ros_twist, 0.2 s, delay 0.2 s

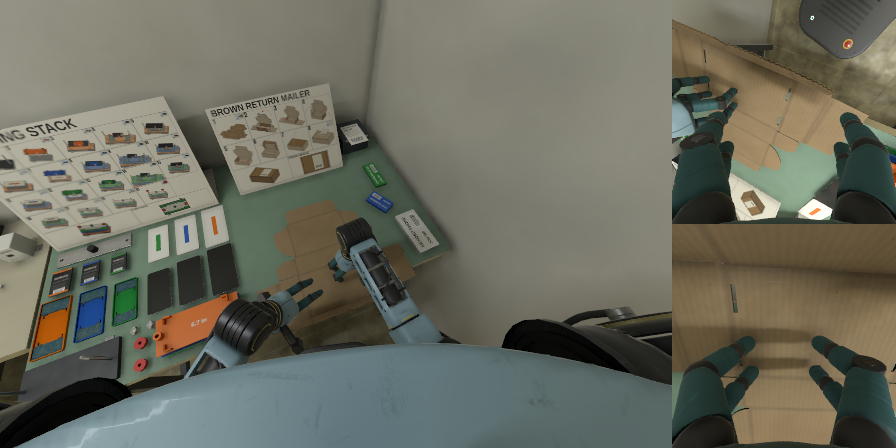R 371 -80 877, 0 0 -100, -29 96 0, 58, tips 19 -37 131, 19 37 131, -19 37 131, -19 -37 131. L 263 80 964, 32 -22 -92, -47 81 -36, 112, tips 19 66 131, 19 -68 131, -19 -66 131, -19 66 131. Base. Head -7 59. Camera 120 -8 1578, 51 -6 -86, -12 -99 0

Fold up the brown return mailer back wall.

right_twist: {linear: {x: -0.064, y: 0.031, z: -0.052}, angular: {x: 0.00, y: -0.02, z: -0.03}}
right_gripper: {position: 0.058}
right_thumb: {thumb_x: 0.000, thumb_y: 0.000, thumb_z: 0.000}
right_index: {index_x: 0.000, index_y: 0.000, index_z: 0.000}
right_middle: {middle_x: 0.000, middle_y: 0.000, middle_z: 0.000}
right_ring: {ring_x: 0.000, ring_y: 0.000, ring_z: 0.000}
left_twist: {linear: {x: 0.164, y: 0.086, z: -0.013}, angular: {x: -1.08, y: 0.45, z: 0.23}}
left_gripper: {position: 0.112}
left_thumb: {thumb_x: 0.000, thumb_y: 0.000, thumb_z: 0.000}
left_index: {index_x: 0.000, index_y: 0.000, index_z: 0.000}
left_middle: {middle_x: 0.000, middle_y: 0.000, middle_z: 0.000}
left_ring: {ring_x: 0.000, ring_y: 0.000, ring_z: 0.000}
cmd_vel: {linear: {x: 0.000, y: 0.000}, angular: {z: 0.00}}
head: {pan: 0.00, tilt: 0.00}
